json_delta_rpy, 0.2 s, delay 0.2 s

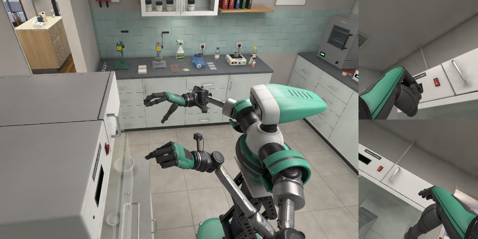R 510 -48 1537, 81 25 -53, 53 7 84, 96, tips 15 -12 123, 21 106 124, 4 106 125, -12 107 121, -28 104 102. L 543 254 1578, 98 1 -21, -20 -26 -94, 0, tips 21 -44 80, 18 -46 124, 6 -43 74, -10 -40 66, -23 -39 60. Camera 525 748 2081, -12 -80 -59, -99 13 2

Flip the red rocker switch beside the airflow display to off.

{"right": {"position": {"x": -0.1, "y": 0.0, "z": 0.0}}, "left": {"position": {"x": -0.7, "y": 0.2, "z": 0.0}}}
